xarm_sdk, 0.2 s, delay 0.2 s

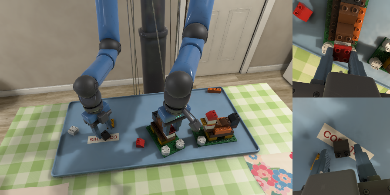R 496 -281 50, 7 7 -99, 70 -71 0, 47. L 568 -24 113, -8 -3 -100, -33 94 0, 31. Base. Camera 975 -134 674, -72 5 -69, 10 99 -4
right.set_servo_cartesian([495.7, -281.3, 50.2, -179.9, -6.0, 44.5])
right.set_gripper_position(425)
left.set_servo_cartesian([567.6, -24.2, 113.0, 180.0, -4.8, -160.5])
left.set_gripper_position(280)
base.move(0.0, 0.0, 0.0)

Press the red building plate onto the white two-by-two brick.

right.set_servo_cartesian([494.8, -282.1, 43.8, -180.0, -6.1, 44.0])
left.set_servo_cartesian([566.7, -24.8, 109.6, 180.3, -5.1, -160.0])
left.set_gripper_position(0)
base.move(0.2, 0.1, 0.0)
